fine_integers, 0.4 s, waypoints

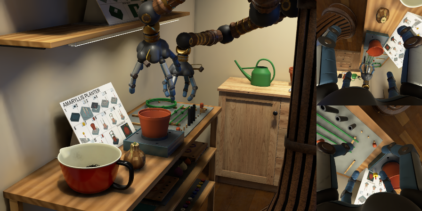R 544 91 198, 4 11 -99, -2 99 11, 116, tips 0 -72 179, 61 0 179, 0 63 179, -63 0 179. L 404 560 399, 13 -37 -92, 46 85 -28, 195, tips 0 110 179, 110 0 179, 0 -110 179, -110 0 179. Base. Camera -415 1948 775, 48 -83 -29, -86 -50 0
54429,9094,19804,-262,30985,1778,11598,0,-7227,17865,6077,-48,17863,43,6331,17873,-6257,-36,17890,40369,56006,39926,6463,28100,-5031,19540,0,10962,17877,10992,-12,17931,-3,-10954,17905,-10990,-6,17906,0,0,0

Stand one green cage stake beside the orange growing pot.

56868,-1058,18804,-4756,30527,2355,8065,0,-5281,17870,4164,-48,17864,43,4422,17879,-4352,-37,17894,40290,55981,39944,6411,28156,-5014,19540,0,10889,17929,10984,-12,17938,-2,-10947,17911,-10981,-6,17913,15,8,-8
